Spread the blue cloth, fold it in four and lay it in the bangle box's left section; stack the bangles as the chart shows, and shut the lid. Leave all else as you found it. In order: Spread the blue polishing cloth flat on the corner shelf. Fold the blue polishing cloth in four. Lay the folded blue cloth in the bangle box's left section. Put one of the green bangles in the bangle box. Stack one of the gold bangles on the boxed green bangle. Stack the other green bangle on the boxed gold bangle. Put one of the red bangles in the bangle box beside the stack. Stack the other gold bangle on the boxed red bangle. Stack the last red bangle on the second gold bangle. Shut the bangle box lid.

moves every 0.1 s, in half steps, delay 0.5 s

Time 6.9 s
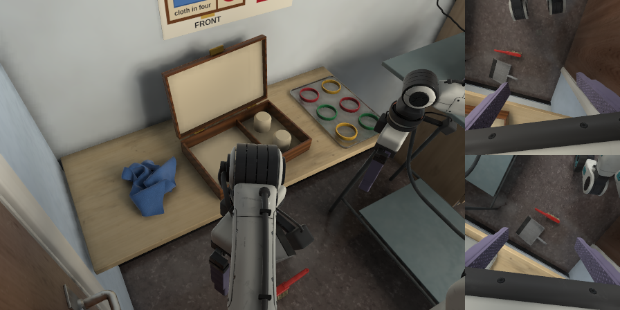C551 R594684384500600500440500420128e662622353 L507658314500600500440500420128e506606240

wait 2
R496502503501498503500
R491504504503496506500
R483504507504494509500
R475504509507492513500e506510501
R467506512509490516500e511514501
R459506512512486520500e512520502
R451502515514484524500e513526505
R442498514514480528500e514532508
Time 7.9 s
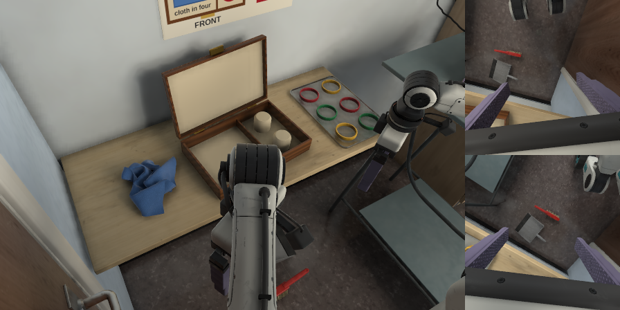C551 R593684385497600502441499419128e663624353 L507658314500600500440500420128e506606240

R433492511517478532500e516536509
R423486508522476535500e516540509
R412474503525472538500e513542509
R404462494527468542500e509546512
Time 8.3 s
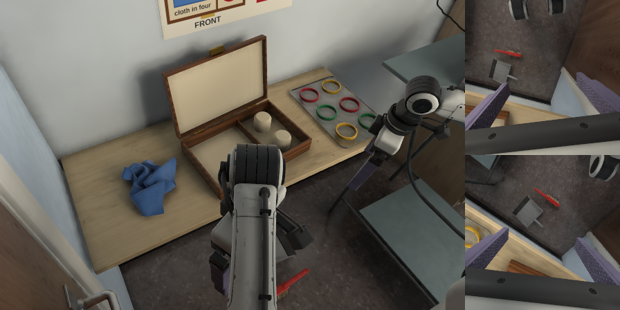C551 R585686387483598508449499414128e665627354 L507658314500600500440500420128e506606240

R399448482530466546500e509552514
R394430470534464550500e502554517
R394412457537462554500
R399398443538462557500
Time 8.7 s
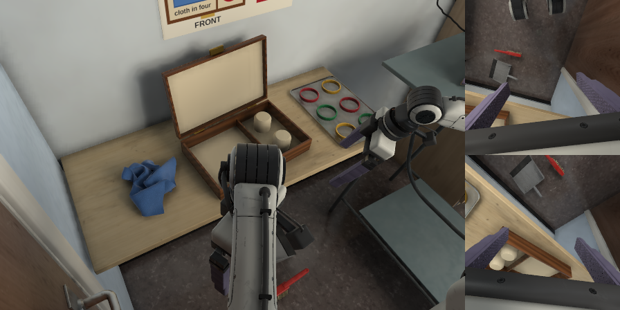C551 R569683390458589517465501406128e668634356 L507658314500600500440500420128e506606240

R407384436538464561500e484550521
R420376434537468563500e479550523
R435372435536472565500e472546523
R453372436533474565500e467544523
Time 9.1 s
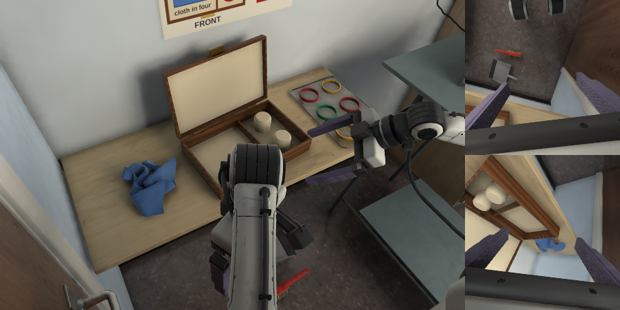C551 R547670385426564520488517402128e669645359 L507658314500600500440500420128e506606240

R468374437530476566500e464540521 Le498500499
R483382443523476567500e458538523
R495394459512476563500e453540525
R498422492495476552500e450538521
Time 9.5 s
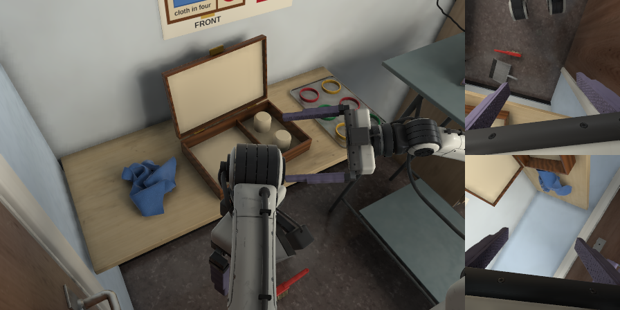C551 R528645371402520510500542409128e665656364 L507658314500600500440500420128e506606240

R490456527482474538500e449534518
R481492549474472522500e451530515
R473520547475470509500e455526512
R471530528483468502500e458518511
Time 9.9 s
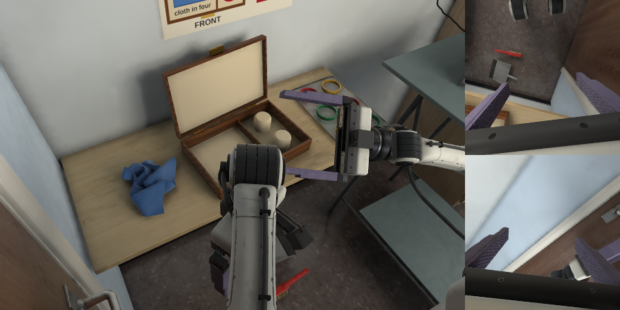C551 R522618358405471491490558419128e657666369 L507658314500600500440500420128e506606240

R482522495500466500500e458506511
R505500457526468503500
R529480429549474506500
R543476421560480507500
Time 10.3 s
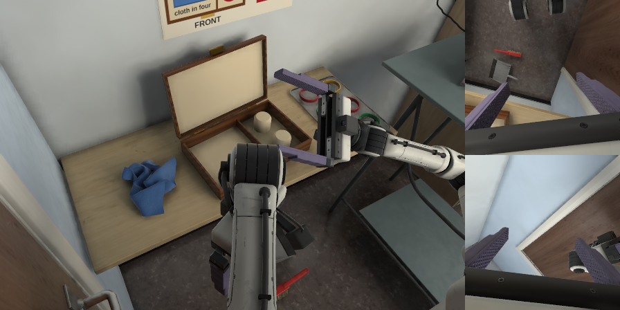C551 R519611363418447479495544410128e646673373 L507658314500600500440500420128e506606240

R548490428562484504500
R547508441562488499500e508452502
R543522457559490496500e509454500
R538530475558494490500e509458496
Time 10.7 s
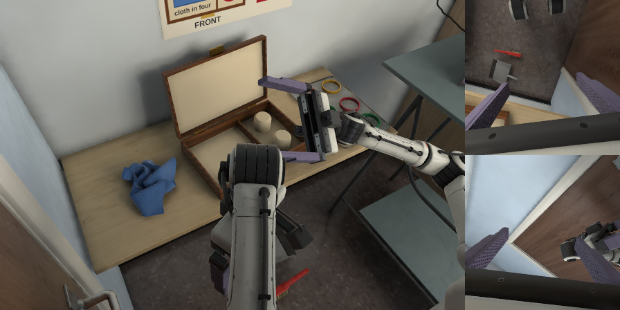C551 R518614359427449455516552416128e638673376 L507658314500600500440500420128e506606240

R535542489555498486500e509458496
R530552496556498485500e505462496
R518564492558494486500e494466499
R508582481564488487500e479460500
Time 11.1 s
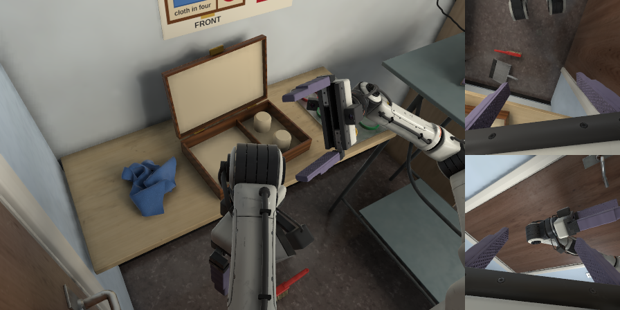C551 R528613344434476429523584451128e637664377 L507658314500600500440500420128e506606240

R502598476568478487500e470456500
R502602476570470488500e460452499
R505600482570466488500e459448496
R514592496567466486500e464448492
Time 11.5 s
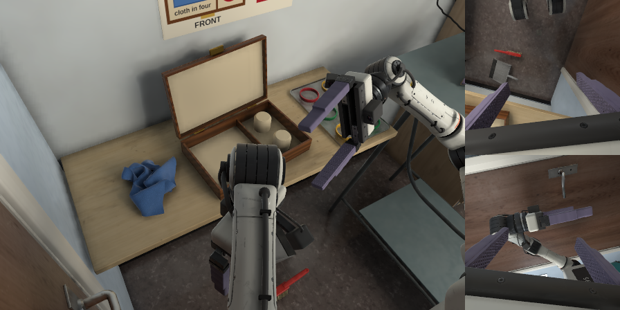C551 R535623342436515425533594490128e639655376 L507658314500600500440500420128e506607240

R519578510562466486500e467448489
R523564524557470483500e471450487
R526552532552472483500e475452484
R526540537548474483500e480456482
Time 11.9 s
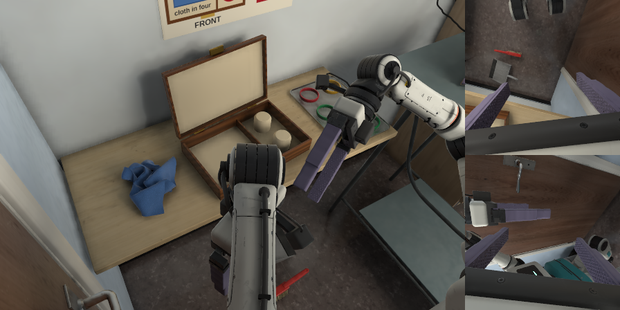C551 R536644337452558434538582544128e633646376 L507658314500600500440500420128e506606240

R526528537543478484500e484460483
R526518537536482483500e489464483
R524510536531486485500e491468484
R521504532525488486500e492472485
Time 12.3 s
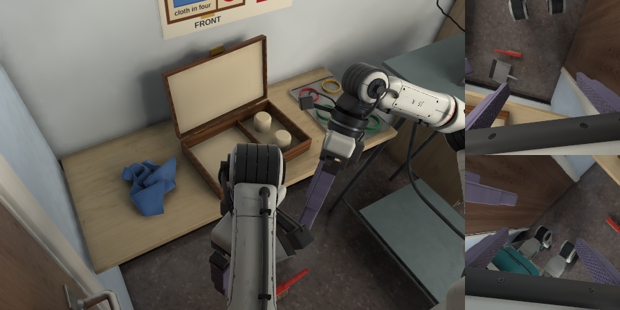C551 R540660340474587459529548583128e626635374 L507658314500600500440500420128e506606240

R518502526522490489500e495478488
R514500521516494491500e496484491
R509500514510496494500e497490494
R505500507506498497500
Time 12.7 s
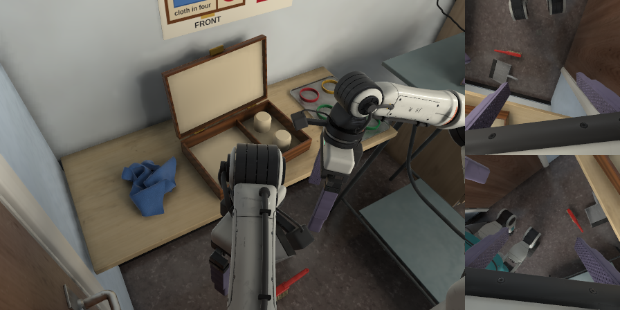C551 R546666349491598484519517597128e622626370 L507658314500600500440500420128e506606240

hold
hold
hold
B500500497
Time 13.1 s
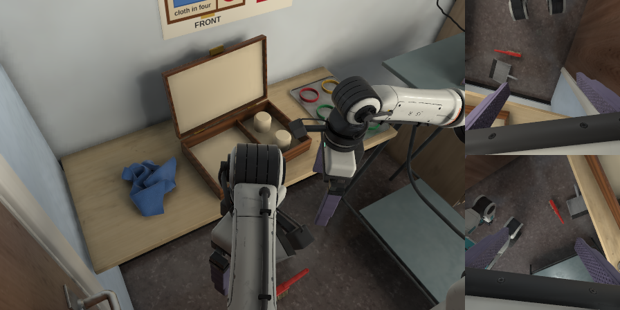C551 R550666354499600498513502599128e621621367 L507658314500600500440500420128e506606240

B500500490
B500500480
R502500501 B500500470
L502500501 B500500460
R502500501 B500500452
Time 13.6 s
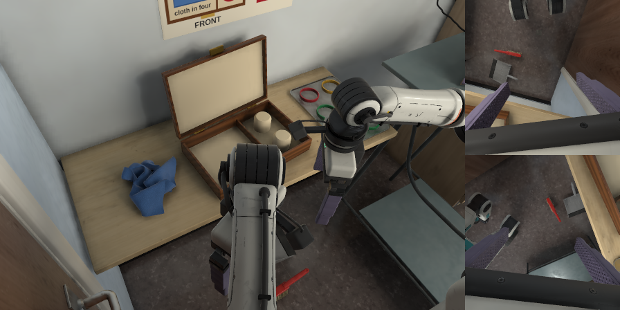C551 R550666355500600500512500599128e621620367 L507658314500600500440500420128e506606240

B500500444
L502500501 B500500437
B500500431
R502500501 B500500427
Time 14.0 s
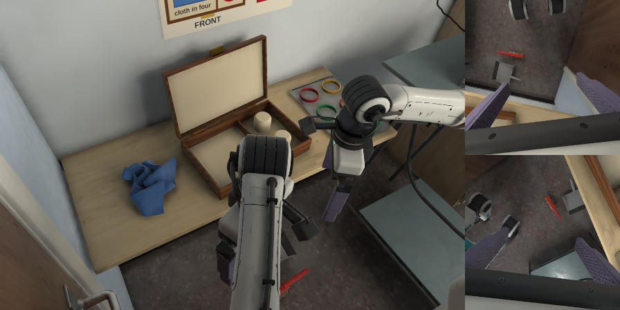C551 R556666357500600500518500598128e628620365 L511658318500600500436500423128e506606245

B500500424
L500500502 B500500422
B500500421
B500500421
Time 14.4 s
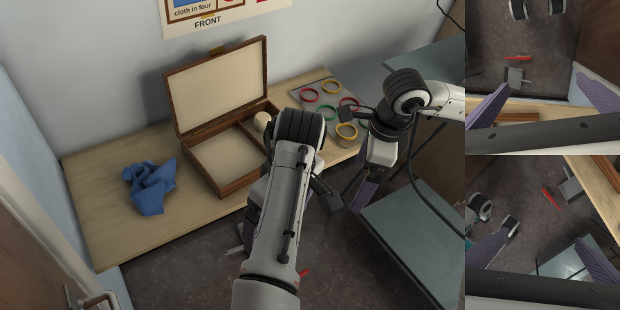C551 R573666361500600500532500595128e647620358 L523658329500600500425500433128e507606260

B500500423
B500500426
B500500431
B500500436
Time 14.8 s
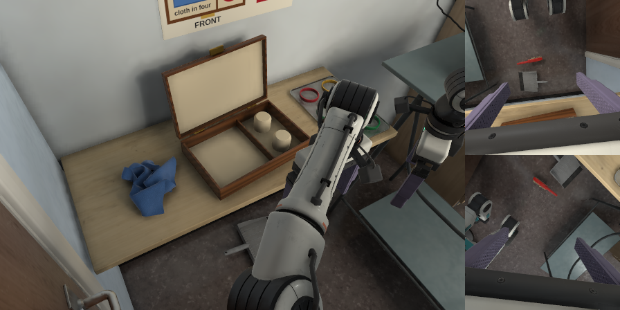C551 R603666363500600500555500584128e672621342 L546658345500600500411500455128e513606279

B500500443
B500500450
R498500501 B500500459
L497500499 B500500468
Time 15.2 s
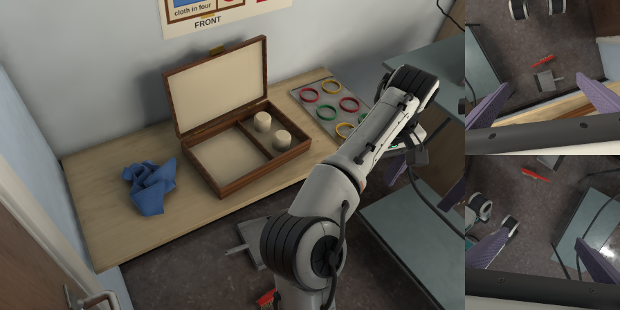C551 R630666357500600500573500568128e693621321 L571658353500600500403500477128e524606298

B500500478
B500500488
R498500501 L498500501 B502500496
B511500500
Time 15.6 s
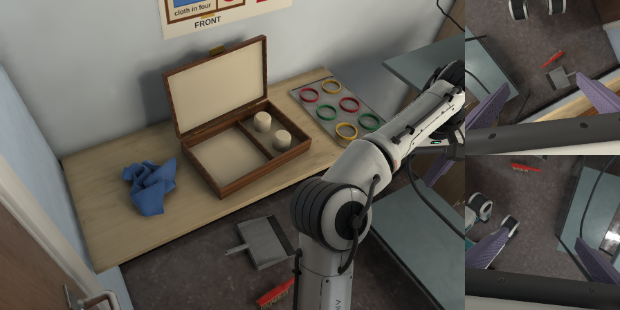C551 R650666349500600500584500554128e705621302 L591658355500600500400500494128e534606309

B524500501
B537500500
B547500499
B555500499
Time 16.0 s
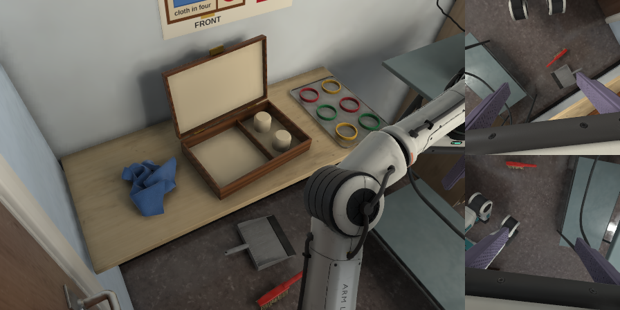C551 R657666345500600500588500548128e708621294 L599658355500600500400500502128e538606313

B560500500
B562500500
B561500500
B557500499
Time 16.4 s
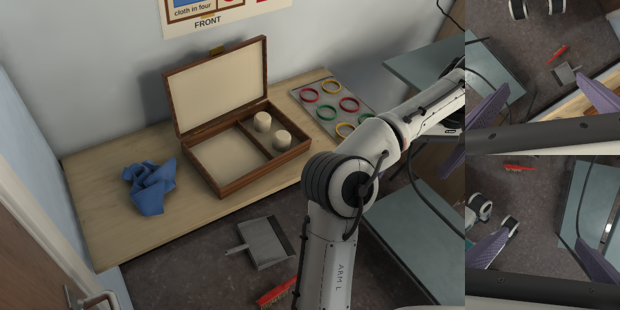C551 R657666354500600500588500548128e708620304 L599658364500600500400500502128e538606323

B550500499
B541500500
B530500500
B517500500
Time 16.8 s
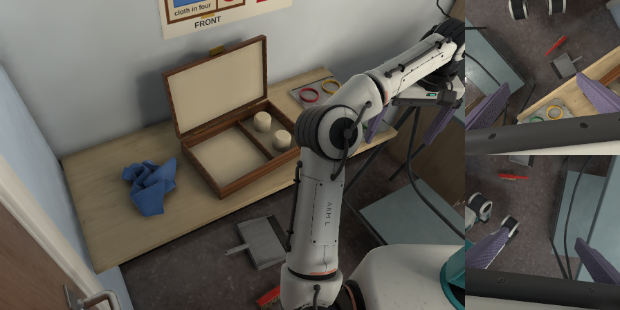C551 R657666380500600500588500548128e709620329 L599658390500600500400500502128e539606348

B505500502
B499500508
R499498498 B499500518
B500500529
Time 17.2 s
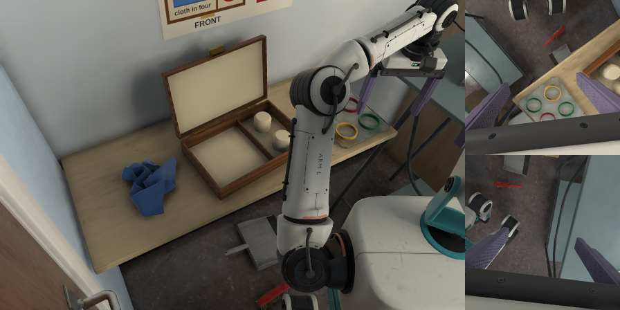C551 R658666402500600500588500548128e709620352 L600658413500600500400500502128e540606371

B501500539
R498500501 L497500499 B501500548
B500500557
R498500501500498500500 L498500501 B500500564
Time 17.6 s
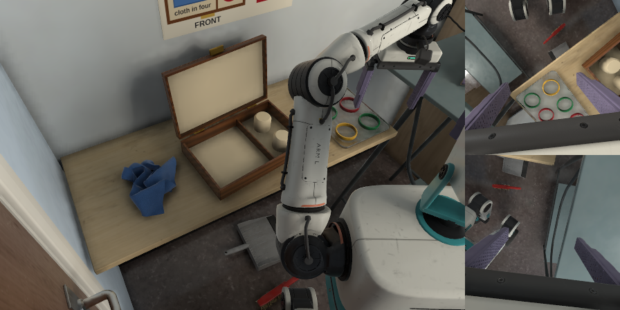C551 R657666407500600500587500549128e709620357 L599658417500600500400500501128e539606375

B500500569
R498500500 B500500573
B500500577
B500500579
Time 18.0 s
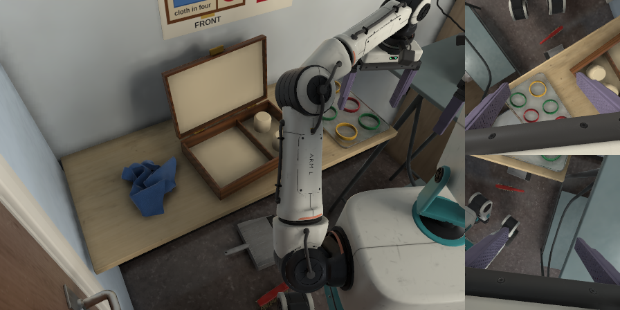C551 R645666413500600500581500558128e702620370 L586658417500600500401500490128e531606368

B500500578
B500500576
B500500573
B500500569
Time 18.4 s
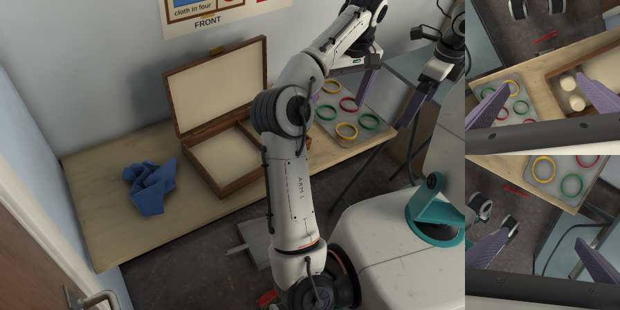C551 R622666422500600500567500574128e687620391 L563658413500600500405500469128e520606353

B500500563
B500500555
R502500501 B500500547
B500500538
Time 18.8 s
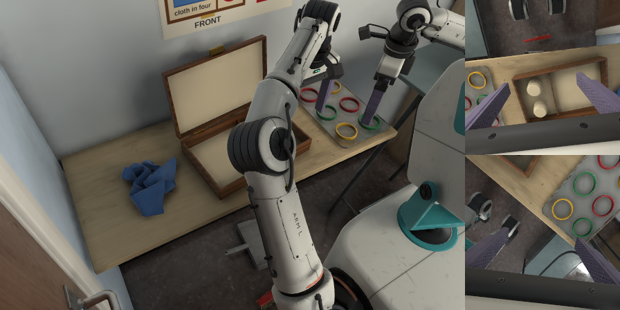C551 R594666425500600500547500588128e664620410 L539658402500600500415500448128e511606334

B500500528
R502500501 B500500517
L501500503
R502500501
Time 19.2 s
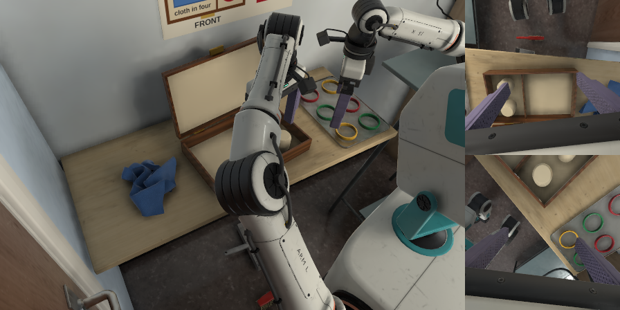C551 R571666422500600500529500596128e643620422 L522658389500600500427500432128e507606317

L502500501
hold
R500500500500502500500
R500500500
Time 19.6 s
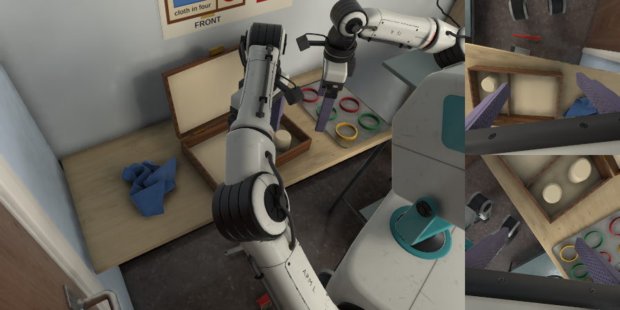C551 R561666420500600500520500598128e633620426 L515658382500600500433500426128e507606309

hold
hold
E509502
E533508
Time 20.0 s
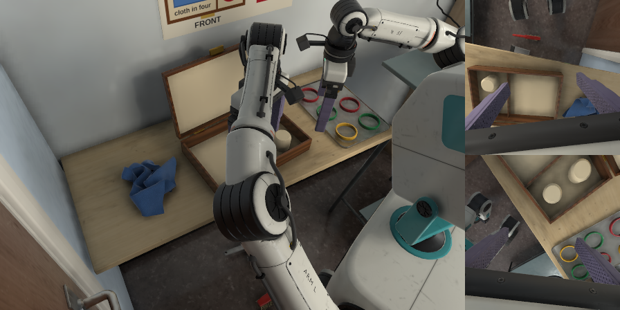C551 R561666420500600500520500598128e633620426 L515658383500600500433500426128e507606310

E564516
E588522
E593524
E576520
hold
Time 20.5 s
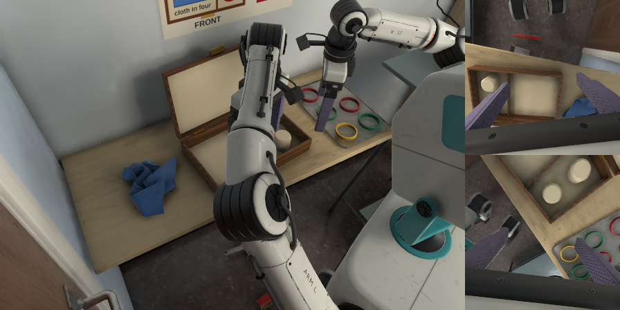C551 R561666420500600500521500598128e633620426 L515658383500600500433500426128e507606310

hold
hold
hold
hold
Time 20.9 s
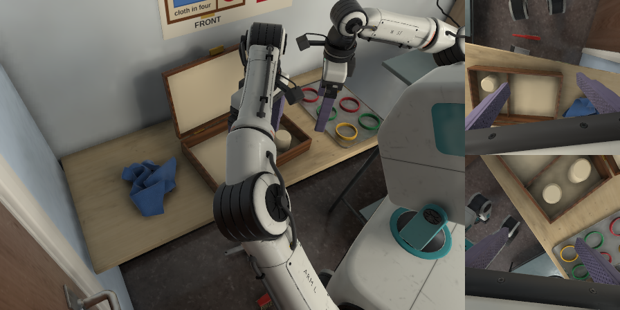C551 R561666420500600500521500598128e633620426 L515658383500600500433500426128e507606310

hold
hold
hold
L497502503501500502500
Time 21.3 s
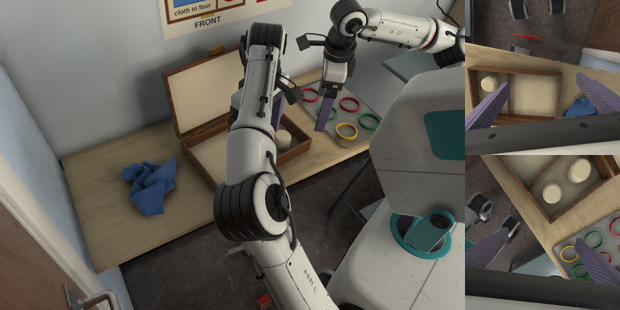C551 R561666420500600500521500598128e633620426 L515658383500600500433500426128e507606310

L492504509503502503500
L486508514505502506500
L480512519509504511500
L473512527511506514500
L467512535514508517500
L462514542516510520500
L458512547519514523500
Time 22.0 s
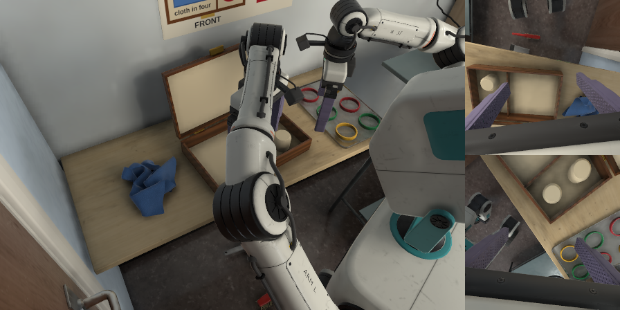C551 R561666420500600500521500598128e633620426 L514658383499600501433500426128e507607310

L455508552521516526500
L456506559523520528500e485510497
L458500565525526531500e483512498
L463494572526530535500e486508496
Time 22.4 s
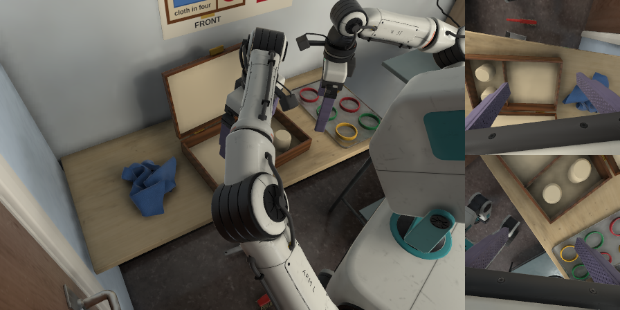C551 R561666420500600500521500598128e633620426 L508661389489599509430499429128e506607310

L471486575527536537500e486506496
L485480579527542540500e486508496
L502474581527548540500
L524470581527554543500
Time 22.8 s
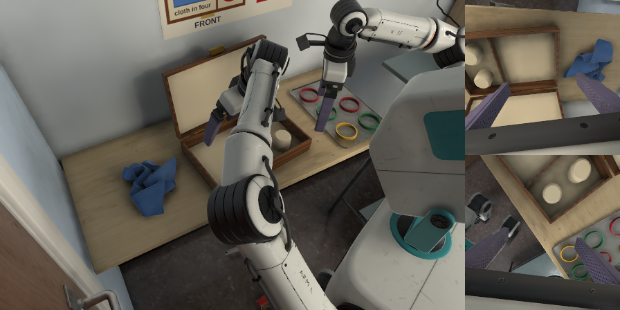C551 R561666420500600500521500598128e633620426 L500663399475594524423496436128e504608309

L548470575528558544500
L573470567527564543500
L597472555525572544500
L611472541527576543500
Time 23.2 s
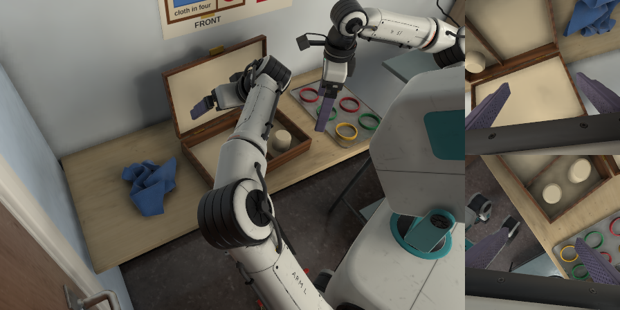C551 R561666420500600500521500598128e633620426 L492660417460575552411482458128e502610309

L610468524527574537500e469522487
L588462511530568530500e465524482
L557454497532562523500
L529450484531554519500
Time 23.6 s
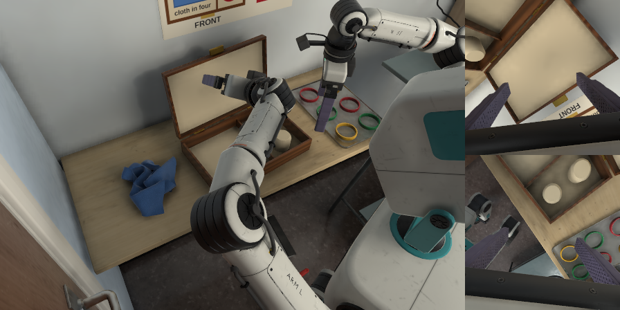C551 R561666420500600500521500598128e633620426 L502654434469550581410457493128e499612308

L507448474532550520500
L501454463533548525500
L502468449535546533500
L514484437535548546500
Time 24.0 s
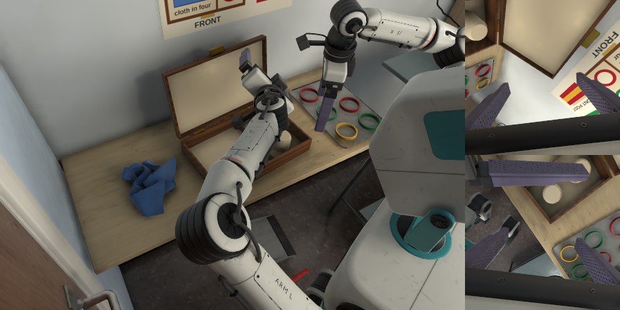C551 R561666420500600500521500598128e633620426 L524647440507528596432431525128e493616306

L520504430532550562500e484514480
L520528427528548573500e492506484
L509550428523546576500e497498487
L493566431515544575500e501494492
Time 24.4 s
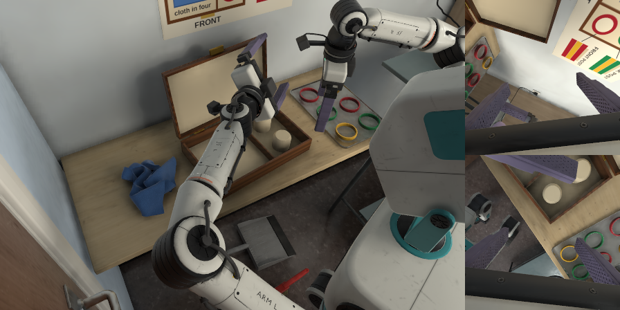C551 R561666420500600500521500598128e633620426 L528637434541510591456415529128e484623300

L476576432508540573500e501492492
L456580433502536573500e501492492
L436578434497534569500e502490493
L420574433491530564500e503492495
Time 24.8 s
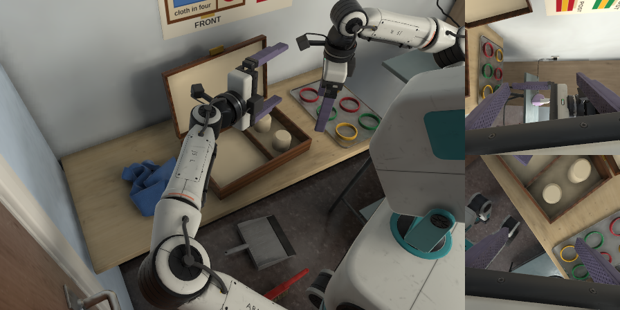C551 R561666420500600500521500598128e633620426 L531636422564512576499401516128e480627295

L410568434488526561500e503492495
L403558435484524557500e503492495
L399544436480520552500e503492495
L400534437479516548500e503492495
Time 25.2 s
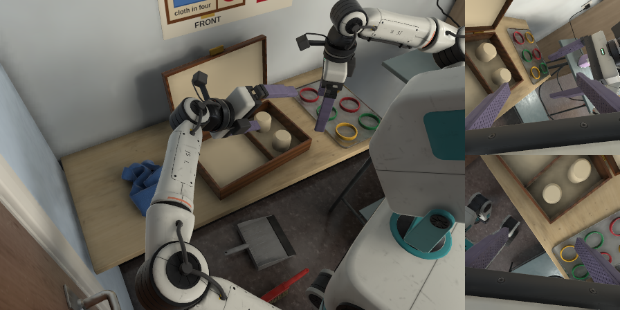C551 R561666420500600500521500598128e633620426 L526653404568548555560420495128e480626292

L403524437478512543500e503492495
L408514438479510538500e503494495
L415506443479506535500e503494495
L424500448481504531500e503494497
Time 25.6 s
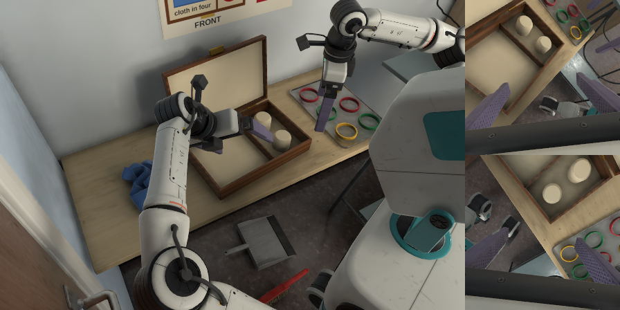C551 R561666420500600500521500598128e633620426 L507669390548580537588455484128e480624290

L437494454482502525500e503494500
L446494459484502521500e503496500
L457494466487502516500e502496499
L467494472489500512500e502498499
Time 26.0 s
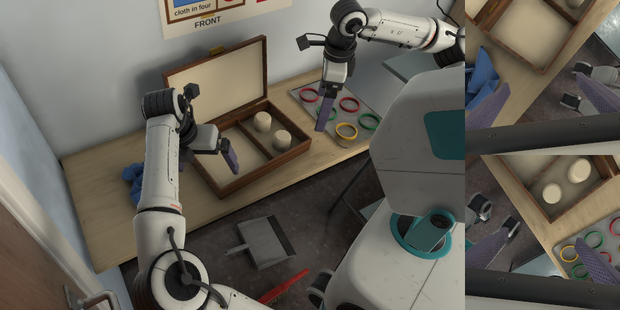C551 R561666420500600500521500598128e633620426 L485674376522595520596482479128e480623289

L476496481492500509500e501498502
L487498490495500507500
L495498497
hold
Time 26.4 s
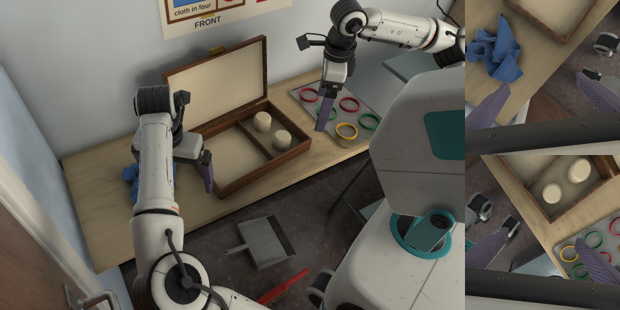C551 R561666420500600500521500598128e633620426 L471674365503600507598498478128e480622288

hold
R476506496503504503460 L492514506500500500460
R450512492505510506460 L484528513500500500460
R424518489508516509460 L475546520500500500460
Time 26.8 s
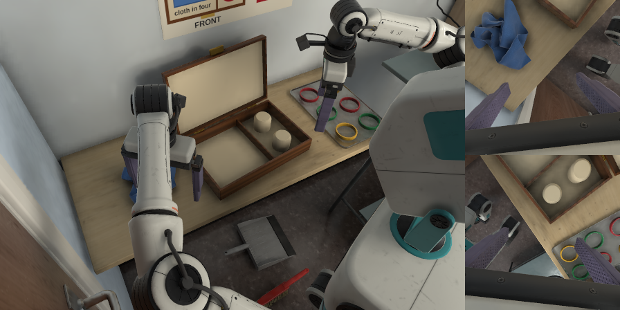C551 R561666420500600500521500598128e633620426 L465673360497600501597504478128e481622288

R406520489510518512500 L470556527
R396522486510520515460 L467560532500500500460
R392524485510520515460 L467558529500500500460
R393524486511520517460e429486476 L473548524500500500462
